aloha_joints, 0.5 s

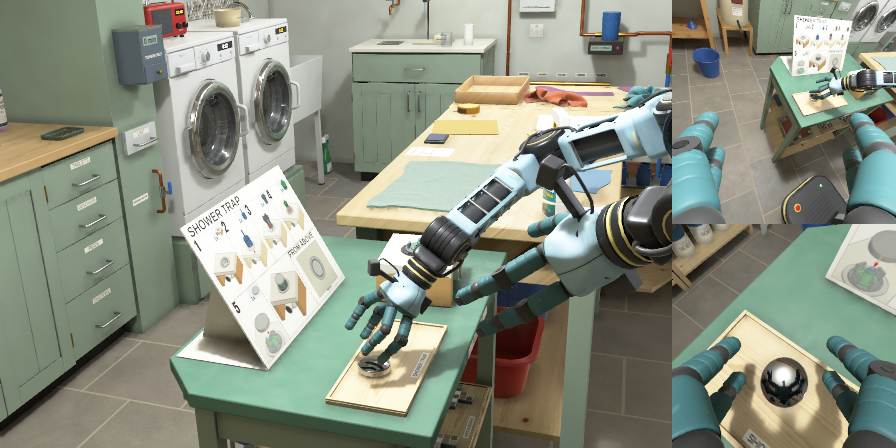R joints 63 40 -88 91 -142 42 -44, 600 -108 73, 60 27 -75, 42 -91 1, 76, tips 19 -46 131, 19 46 131, -19 46 131, -19 -46 131. L joints -14 55 58 126 108 -90 84, 387 348 403, 61 -58 -54, -56 -80 23, 112, tips 19 66 131, 19 -66 131, -19 -66 131, -19 66 131. Torso joints 743. Base. Camera 442 1080 726, 16 -93 -34, -99 -15 -4
[-0.240, 0.953, 1.016, 2.200, 1.881, -1.563, 1.460, 1.00, 0.019, 0.066, 0.131, 0.019, -0.066, 0.131, -0.019, -0.066, 0.131, -0.019, 0.066, 0.131, 1.097, 0.693, -1.543, 1.596, -2.475, 0.729, -0.772, 0.68, 0.019, -0.046, 0.131, 0.019, 0.046, 0.131, -0.019, 0.046, 0.131, -0.019, -0.046, 0.131, 0.743, 0.000, 0.000, 0.000]

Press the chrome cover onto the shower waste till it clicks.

[-0.240, 0.954, 1.016, 2.200, 1.881, -1.562, 1.460, 1.00, 0.019, 0.066, 0.131, 0.019, -0.066, 0.131, -0.019, -0.066, 0.131, -0.019, 0.066, 0.131, 1.066, 0.672, -1.549, 1.550, -2.506, 0.694, -0.764, 0.68, 0.019, -0.046, 0.131, 0.019, 0.046, 0.131, -0.019, 0.046, 0.131, -0.019, -0.046, 0.131, 0.743, 0.000, 0.000, 0.000]
